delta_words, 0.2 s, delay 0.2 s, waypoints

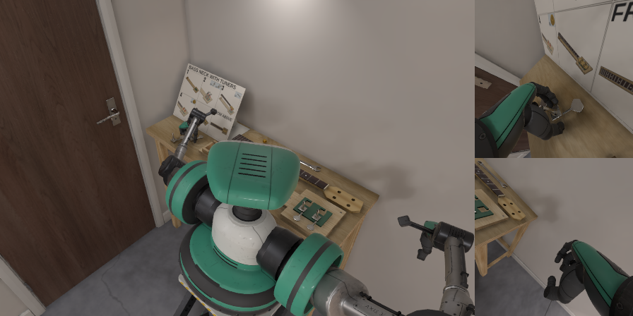R 536 821 545, 0 100 0, 50 0 87, 18, tips 17 24 106, 17 70 108, 7 43 74, -10 41 66, -21 39 59. L -237 1015 1334, -1 100 -1, 63 -1 -78, 39, tips 15 -20 125, 23 -74 125, 6 -74 125, -10 -40 66, -21 -39 60. Base. Camera 1890, 0 65 76, 100 0 0

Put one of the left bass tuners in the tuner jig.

R right 0 tipaway 0 open 1t500500500i501500500m500500500r500500500l500500500 L up 3 tipaway 0 open 1t500502500i500500500m500499500r500499499l500500500 B500500500
